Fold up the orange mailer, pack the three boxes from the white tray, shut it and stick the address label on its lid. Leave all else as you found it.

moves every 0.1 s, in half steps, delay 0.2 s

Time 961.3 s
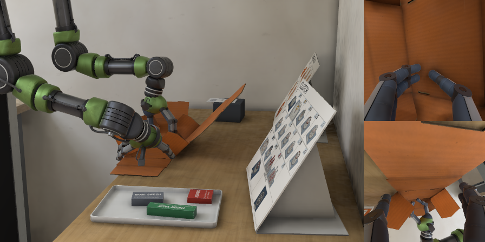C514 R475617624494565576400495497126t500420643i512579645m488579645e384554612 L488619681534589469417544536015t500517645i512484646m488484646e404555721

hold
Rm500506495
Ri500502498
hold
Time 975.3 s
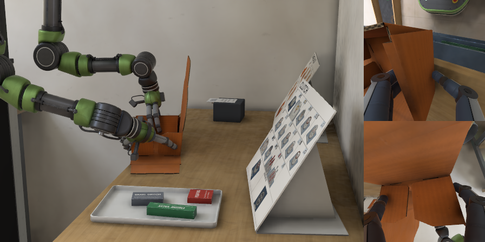C514 R476616647515556581402500519126t500420642i512561648m488585642e369555617 L481618699514586452517546587026t500521644i512476646m488480645e385554726

Rt500508503i500495501 Lt500491497i500509498m500507498
Rt500510503i500494501 Lt500490497i500509497m500507498
Rt500512503i500492501 Lt500489497i500509498m500506499
Rt500514504 Lt500488496i500508498m500505499
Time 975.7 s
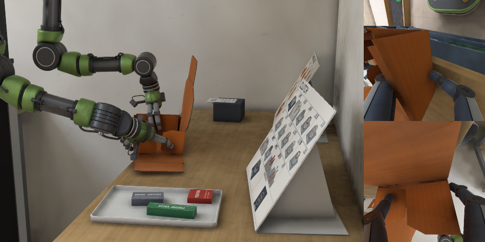C514 R476616647516556581402500519122t500431646i512555649m488584642e369555617 L481617699514583446517552584016t500517643i512482645m488486644e384554726

Rt500513503 Lt500488496i500508498m500505499
Rt500513502 Lt500488496i500509498m500506499
Rt500512501 Lt500488495i500509497m500506498
Rt500510501 L498498501500500500500t500486495i500510498m500507498
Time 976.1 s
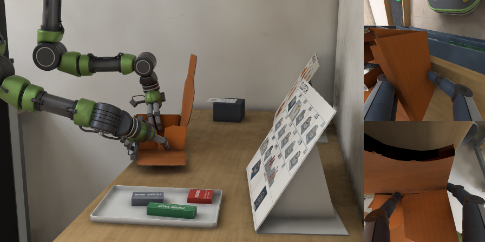C514 R476616647516556581402500519104t500445650i512550650m488584642e369555617 L481617699514583446516551584008t500514642i512486644m488489644e384554726

Rt500508501i499499500 L497498499502500499500t500485494m500507498
Rt500506500i499499500 L499500498512500500500t500484493i500510497
Rt500506500i498501500 L498502497524502501500t500483492i500512496m500509497
Rt500506500i498502500 L498502494537502502500t500482492i500513496m500510496
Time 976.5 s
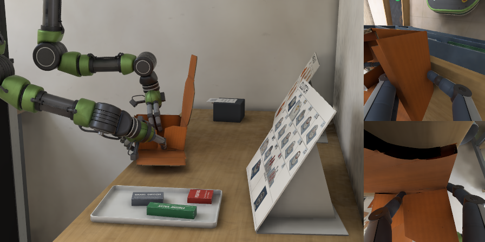C514 R476616647516556581402500519095t500455651i512550650m488584642e369555617 L480617699514585449516549586006t500513643i512487645m488491644e385554726

Rt500508500 L498504494544502502500
L498504494545500504500i500515494m500512495
Rt500509499 L498504494544500502500
Rt500508499 L498504494542500502500
